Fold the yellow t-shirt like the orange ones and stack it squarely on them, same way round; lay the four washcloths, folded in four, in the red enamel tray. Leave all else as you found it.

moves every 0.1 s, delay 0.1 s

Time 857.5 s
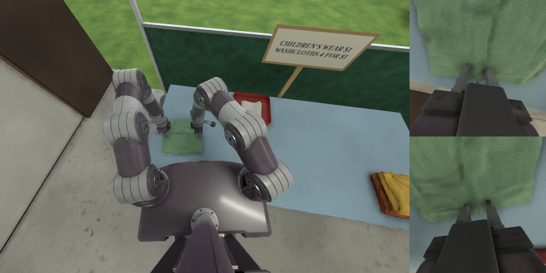C565 R492715350501600500498500600034e507594327 L438714351499600500502500400034e441590334

R500507501501500501495 L500506500500500500495
hold
R501507501501500500496 L500506500500500500496
hold
R500507500501500500495 L500506499500500500495
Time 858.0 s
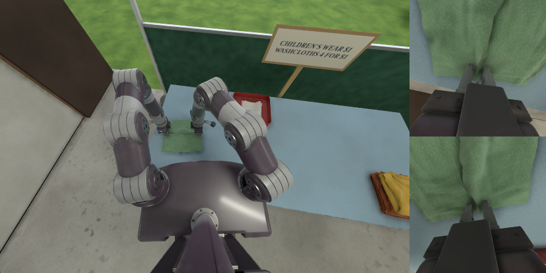C565 R492715350501600500498500600026e507594327 L438714351499600500502500400026e441590334

hold
R500507500501500500496 L501506499500500499496
hold
R500507500500500501495 L500506500499500500495
hold
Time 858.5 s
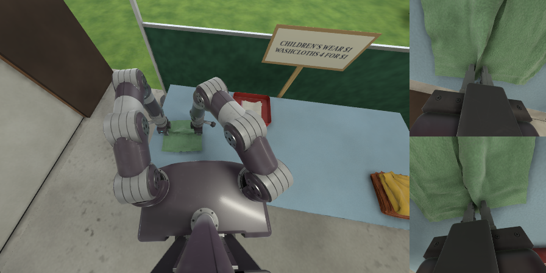C565 R492715350501600500498500600013e507594327 L438714351500600500502500400013e441590334

R501507501501500500494 L501506500500500500494
R500507500501500500494 L501506499500500499494
hold
R501507500
L500506499500500500500
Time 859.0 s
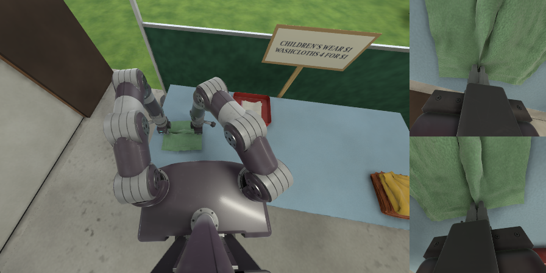C565 R492715350501600501498499600006e507594326 L438714351500600500502500400005e441590334

hold
hold
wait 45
R501501500 L501500499
R501495500 L501494499
R501488499500500500495 L500487500500500500495
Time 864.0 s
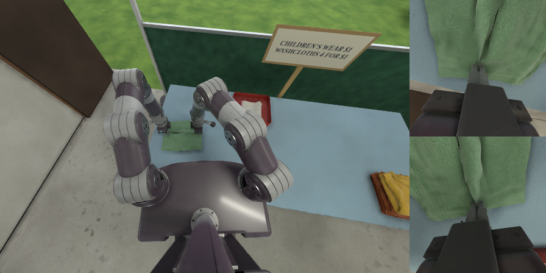C566 R492715350501600501498499600005e507594326 L438714351500600500502500400004e442590333

R501482499 L500482499
R501479499 L501479499
R500477500 L501477500
R500474501500499500500 L500474502
R500470503 L500470503500499500500
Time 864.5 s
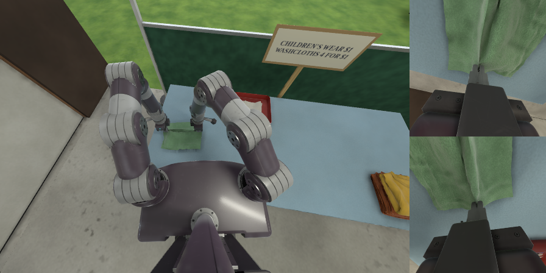C566 R492705350500600501498499600002e509585324 L438705350500600500502500400003e442581330

R501469505 L500469505
R500471506 L500471505
R500474507 L500475505
R500479507 L500478506
R500482508500499500500 L500481507
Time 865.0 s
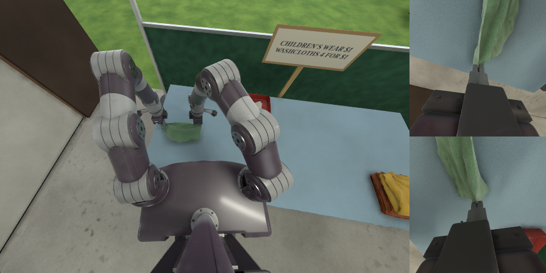C566 R492690353500600501497499600002e512574320 L438689353500600500502500400003e443569324

R500483509 L500483508500499500500
R500485510 L500486509
R500488510 L500489509
R500493506 L501493506
hold
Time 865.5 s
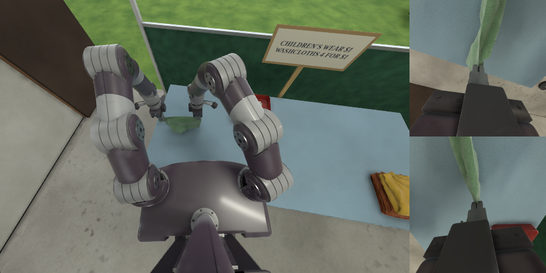C566 R492681358500600501496499600002e514570320 L438681358500600500503500400003e444564321

L500500499
hold
hold
hold
L501501499
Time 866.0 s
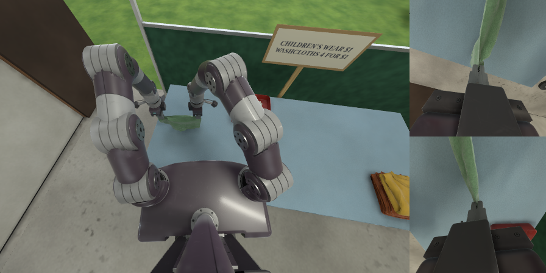C566 R492680359500600501496499600002e514570320 L438680358500600500503500400003e444564321

hold
hold
hold
hold
hold
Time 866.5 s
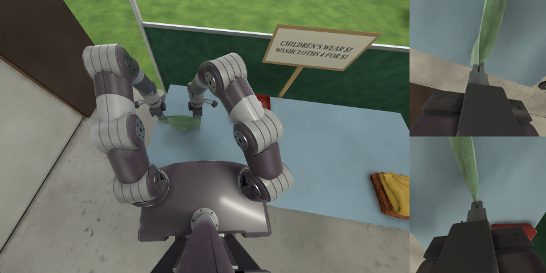C566 R492680359500600501496499600002e514570320 L438680358500600500503500400003e444564321

hold
hold
R501500500
hold
hold
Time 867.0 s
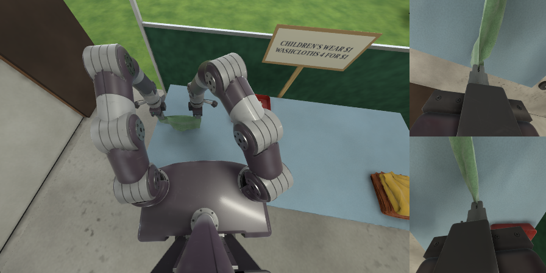C566 R492680359500600501496499600002e514570320 L438680358500600500503500400003e444564321

R500500499
hold
hold
hold
hold
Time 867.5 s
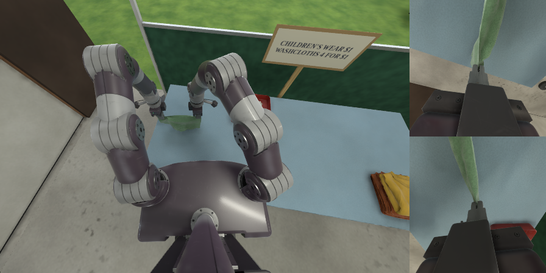C566 R492680359500600501496499600002e514570320 L438680358500600500503500400003e444564321

hold
hold
R500506499503500500500 L500506499503500500500
R500512497506500500500 L500511497506500501500
R501511491506500500500 L501510491506500501500
R501506485506500501500 L501507485505500501500
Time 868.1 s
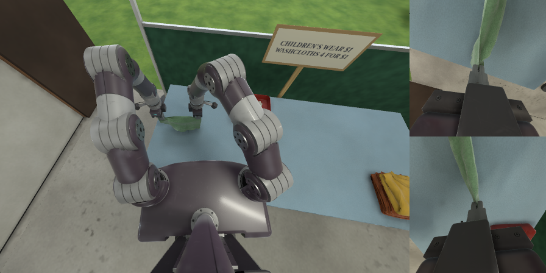C566 R492683359500600504496496600002e514571319 L438683358499600504503504400003e444565322

R501505479505500501500 L501505480505500501500
R501506477504500500500 L501506477505500501500
R501509479504500500500 L501509478505500500500
R501512480505500500500 L501512480504500500500
R501515480505500500500 L500515480504500501500
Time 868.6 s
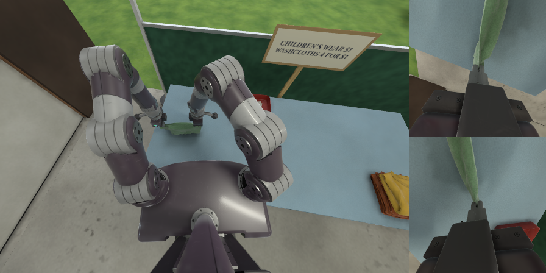C566 R492687349500599513496487599002e511568315 L438686349498599513503513401003e444564319

R501517480504500500500 L501517480505500501500
R501517481504500500500 L501517481505500501500
R501518482505500501500 L501517482505500501500
R501519483505500501500 L501518482504500501500
R502519482504500500500 L501519483504500501500
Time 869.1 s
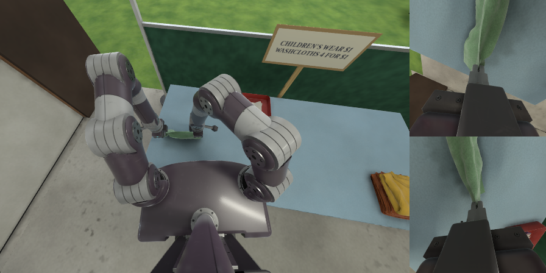C566 R493696339499598522496478597002e511576305 L439695339496598521503521402003e442570321

R502519483504500500500 L501519484504500501500
R502519484504500500500 L500518485505500501500
R502518485504500500500 L500517486504500501500
R501517486504500500500 L501517487504500501500
R501516488503500501500e499515491 L501516488503500501500
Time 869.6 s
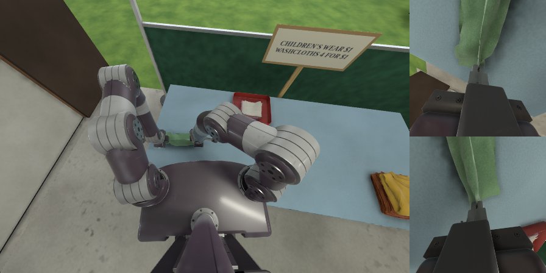C566 R493705331499596530496470595002e515587294 L439705331495596528502528404003e440581325

R501515489502500501500 L501515489503500501500
R501514490 L500513491
R501512492 L500511492
R501507495 L500506495
hold
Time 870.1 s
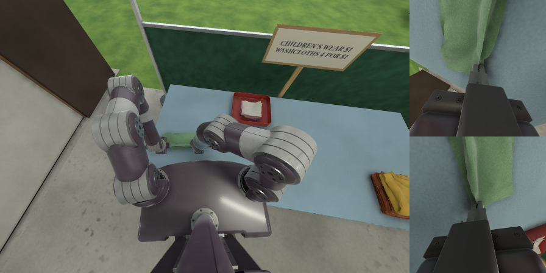C566 R493713326499595533496467594002e514594291 L439712325494595532502532405003e439592327

hold
L501500500
Re497499502
R500500500497500500500 L500500500497500500500
R500500500493500499500 L500500500492500499500
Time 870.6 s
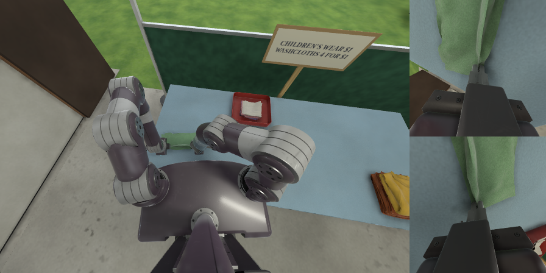C566 R493714326499595532496468595002e513594291 L439713325494595532502532405003e439593327

R501501500490500499500 L500500500490500498500
R501501500490500500500 L500500501490500497500
R501501500490500500500 L500500501491500498500
R500500500490500499500 L500500500490500498500
R500500500490500499500 L501500499490500498500
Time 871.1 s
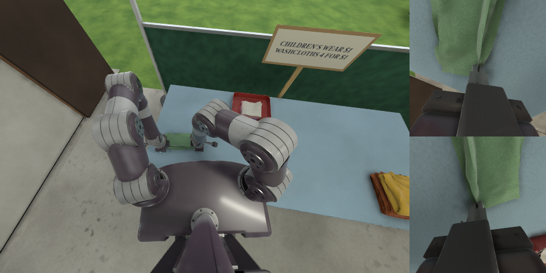C566 R493714326499599517496483598002e507590303 L439713325497599516503516401003e439588328

R500501501491500500500 L500500499491500498500
R500502501493500500500 L500502500493500499500
R500504500496500500500 L501505499496500499500
R500505500498500500500 L501505500498500500500
R500505500498500500500 L500505499498500500500
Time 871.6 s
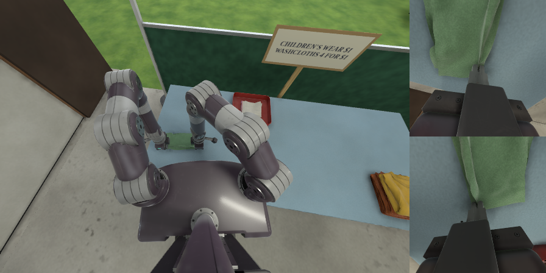C566 R493715326500600502496498600002e500588316 L439714325500600502503502400003e439587328

L500504499498500500500
R500505499 L500504498
R500505497 L500504496
R500505496 L500504495
R500505494 L500504493
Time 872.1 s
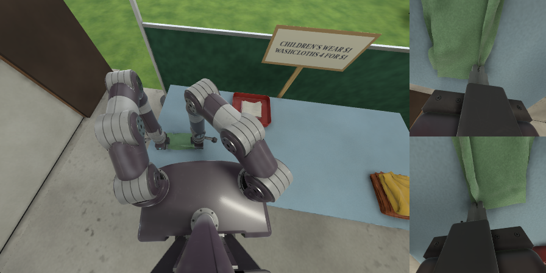C566 R493715326501600501496499600002e499589318 L439715325500600501503501400003e439588329

R501506492 L501504491
R501506491 L501504490
R501506490 L501504489
R501506490 L500504489
R501506489 L500504489
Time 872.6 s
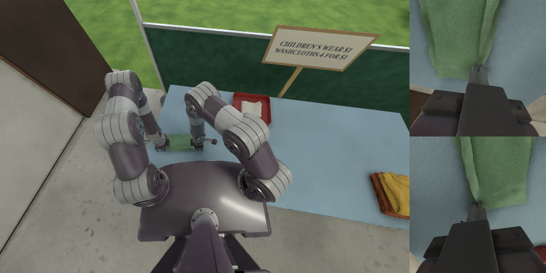C566 R493715323501600501496499600002e499589315 L439715322500600501503501400003e438588329

hold
L501504495
hold
hold
L500504498
R500506499499500500510 L500505498499500500510
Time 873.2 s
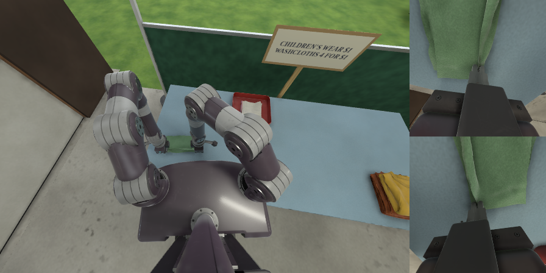C566 R494715320501600501496499600002e500588313 L439715320500600501503501400003e438588328

R500506498498500500506 L500505497499500500506
R500506497499500500507 L500505496499500500504
R500506496 L500505495
R500506495500500501507 L500505495499500499506
R500506495 L501505494
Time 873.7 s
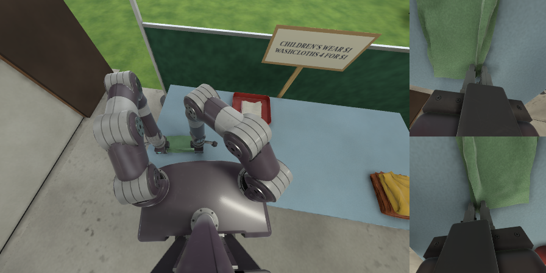C565 R493715319501600500496500600020e499589313 L439715319499600500503500400021e438589329

R500506496499500500506 L501505495499500500506
R500506495 L500505494
R500506495499500500505 L500505495499500500506
R500506494 L500505494
R500506495499500501506 L501504494499500499505
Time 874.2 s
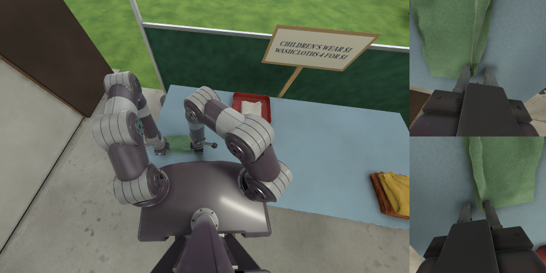C565 R493715318501600501496499600033e499589311 L439715317499600500503501400034e437589328

R501506495 L501504493
R501505495 L501504494
hold
hold
hold
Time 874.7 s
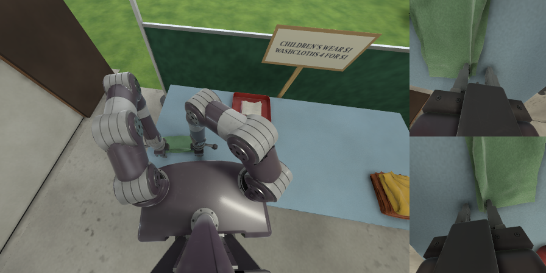C566 R494715316500600501496499600040e500589309 L439715316500600501503501400039e437589328

R500500499 L500498499
R500494501 L500493500
R500493500 L500493499
R500496496 L501496496
R500500491 L501500492
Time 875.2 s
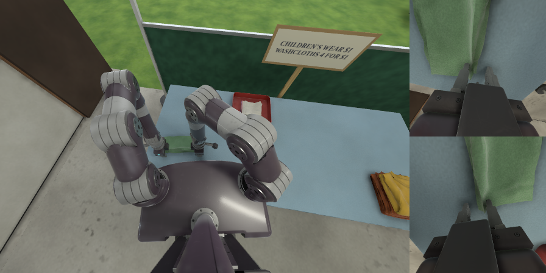C566 R494713316500600500496500600039e500586310 L439712315500600500503500400039e437586327

R500502489 L501502489
R501504490 L501504490
R500506493 L500505493
R500506496 L500506497
R501505498 L500505498
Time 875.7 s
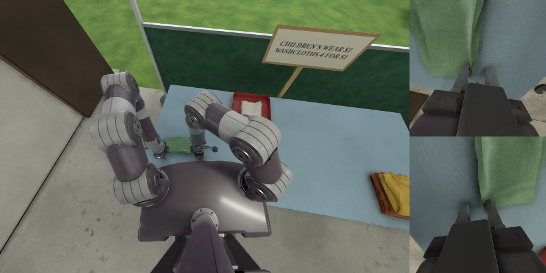C566 R494715312500600500496500600039e500588306 L440714311500600499503499400039e436588327

R501504499 L501504499
hold
R501500499500500500500 L500499499
R501496500 L500495499500500500500
R501489501 L500488500
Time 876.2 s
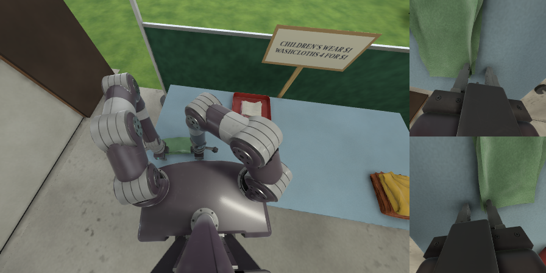C566 R494715311500600501496499600039e501588305 L440714311500600500503500400039e436589327

R500484501 L501484501
R500489501 L501489499
hold
L500500500
hold
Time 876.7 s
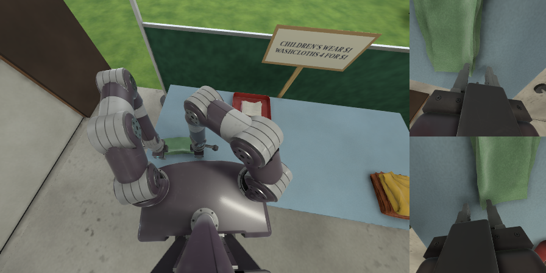C566 R494710312500600501496499600039e501583306 L440709311500600500503500400039e437584325

R501500499
hold
R500499501500498499500 L501499499500497500500
R500496505501494498500 L502496498500492500500
R500494508501491497503 L504494498500489500503
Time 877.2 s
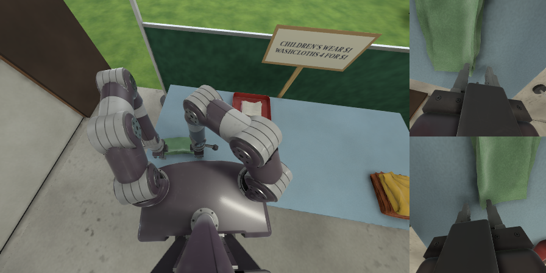C566 R494709313501600501494499600039e500583306 L440709311500600500506500400039e437583325

R499494510501490496500 L505494498500489500500
R499496508501492496500 L504496499500491500500e506494492
R499498504 Le505496486
Le504497485
hold
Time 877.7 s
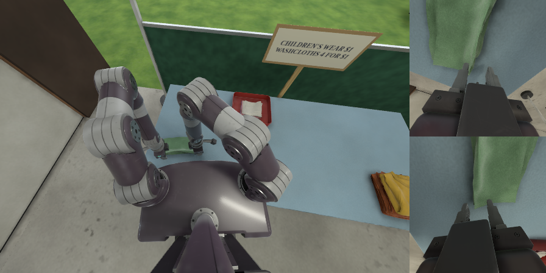C566 R493705316506600502481499598042e496579309 L441705311500600500521500402042e439579322

hold
L500500500
R500500501500498500500 L501500499500498500500
R499498506501495498500 L503498499500494500500
R498496511501491497500 L505496499500490500500e512494467
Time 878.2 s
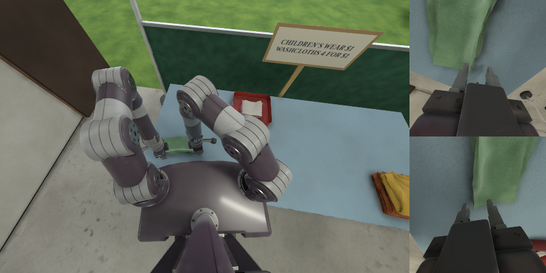C566 R493704317506600503479499598042e496578309 L442704310500600500523500403042e440578319

R497496514499486498500e495498505 L506496499500486500500e513494466
R497496515498483499500 L507496498500483500500
R494495518498481500500 L508497500500482500500
R493496520497480500500 L508498501500482500500
R491496519497481500500 L508498500500483500500
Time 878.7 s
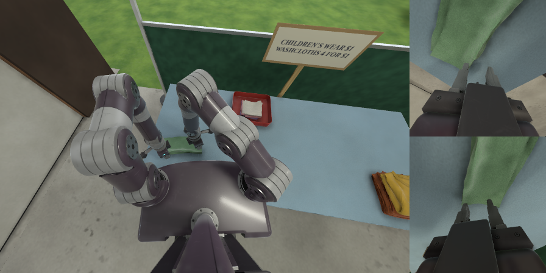C566 R491702325508600502453502588042e496577313 L445702310500600500549500413042e445575311

R490496518497481501500 L509498500500483500500
R490497516498481501500 L509499501500483500500
R491499514498481500500 L509499501500483500500
R490500511499483500500 L509500501500484500500
R489500510500484501500 L509500501500485500500
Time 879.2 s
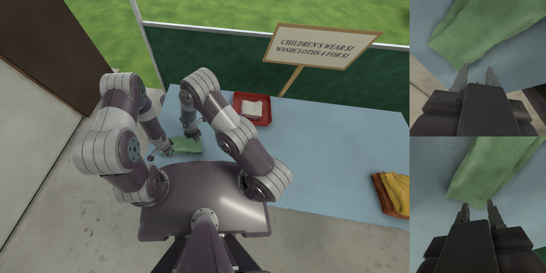C566 R486701334507600500426506567042e498578316 L449701311500600500574500433042e450574311

R489502509500485501500 L509500502501485500500
R488503509500485501500 L509500502501485500500
R487503508501485502500 L509501502500485499500
R488504507501485502500 L510501502500485499500
R488505507500485501500 L510501502501485500500
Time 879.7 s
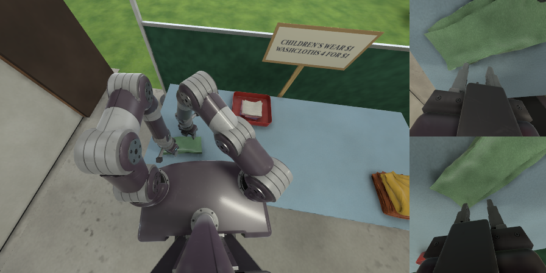C566 R479702339505600501410504544042e497581317 L454702312500600500590500456042e454575311

R486506507500485501500 L510501502501485500500
R486507507501485501500 L510501502500485499500
R485507507501485502500 L510501503500485499500
R485509505500485502500 L510502503501485500500
R485509505500485501500 L511502503501486500500
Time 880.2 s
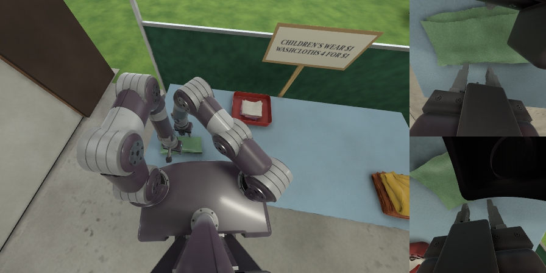C566 R472705343502600502401502517042e494587317 L460702314500600501599500483042e459575311

R484510504500485501500 L511502503500485500500
R485509503501487501500e498509500 L509502502500487500500e506503496
R491506501501493501500 L506502501500493499500
hold
R501501499500500501500 L500500500500500500500
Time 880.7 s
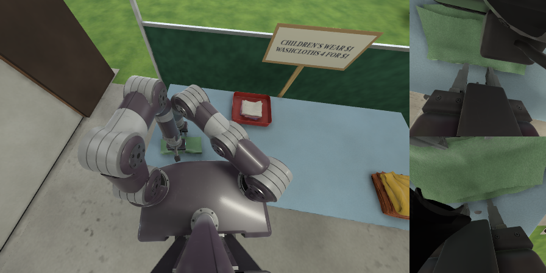C566 R465710344501600503400501496042e491594317 L464703315500600501600500503042e463577310

R501500500
hold
hold
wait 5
Re505505495
Re507507493
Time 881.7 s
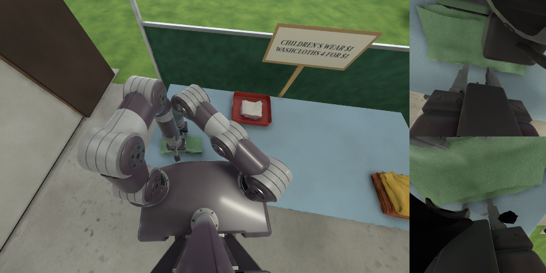C566 R465710345500600503400500496042e491593317 L464703315500600501600500503042e463577310

Re509510490
Re512512488
Re515516485
R499502498
R498505497
R498507498
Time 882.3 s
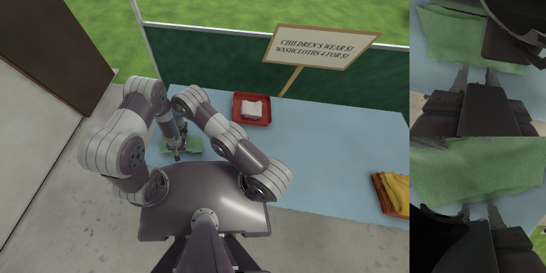C566 R465711344500600503400500496042e491594317 L464703315500600501600500503042e463577310

R499507499
R500507499
R500506499
R500506499
R500507499
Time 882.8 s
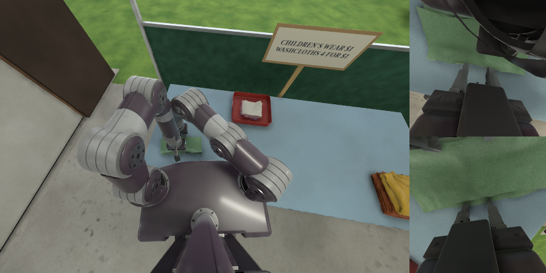C566 R464714344500600503400500496042e490597317 L464703315500600501600500503042e463577310

Re516522484
Re516521484
R501507499e516521484
Re516521484
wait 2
R501507499500500500494
hold
R501507499500500500490
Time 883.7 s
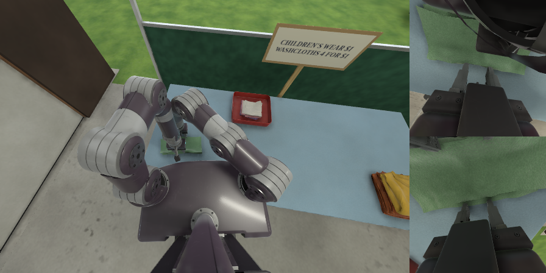C565 R464714344500600502400501496038e490597318 L464703315500600501600500503042e463577310

hold
R501507499501500500509
hold
hold
R502507498500500500500
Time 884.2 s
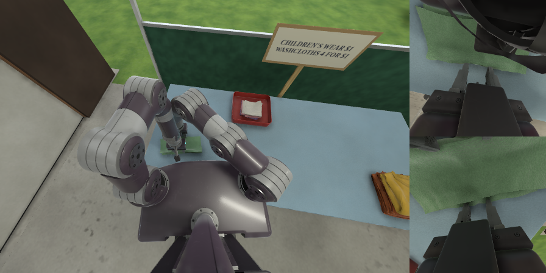C565 R464714344500600503400500496037e490597318 L464703315500600501600500503042e463577310

R502507498500500500495
hold
hold
hold
R501507499500500500496
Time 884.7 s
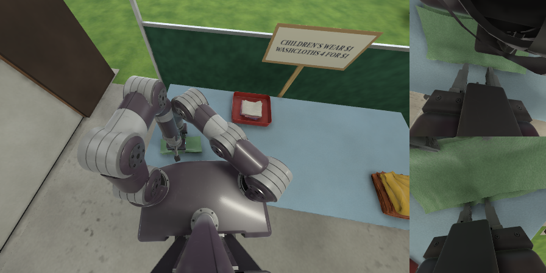C565 R464714344500600503400500496033e490597317 L464703315500600501600500503042e463577310

hold
R502507499500500500495
hold
R501507498500500500496
hold
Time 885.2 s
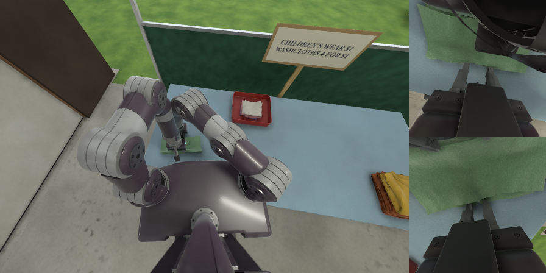C565 R464714344500600502400500496022e490597318 L464703315500600501600500503042e463577310

R502507498501500500495
hold
R501507498500500500496
hold
R502507499500500500493
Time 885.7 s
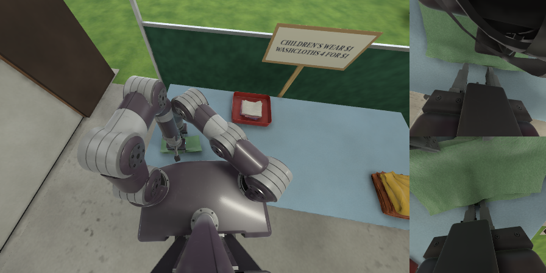C565 R464714344500600503400500496014e490597317 L464703315500600501600500503042e463577310

R502507498500500500493
hold
hold
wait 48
R501504499499500500500
R501501499497500500500 L500501501
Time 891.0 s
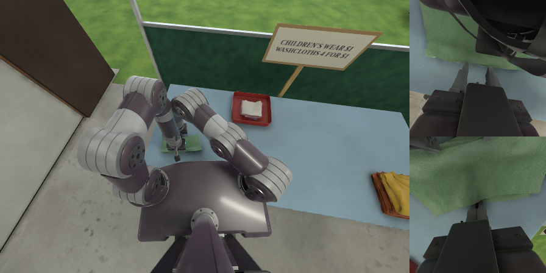C565 R464714344500600502400500496005e490597317 L464703315500600501600500503042e463577310

R501499499496500500500e501502502 L500501502e500501507
R501497500496500500495 L499502503e500501508
R501496501495500500500 L499503505501500500500e499502506
R501497501494500499500 L500503506
R500498502494500499500 L500504508501500500500
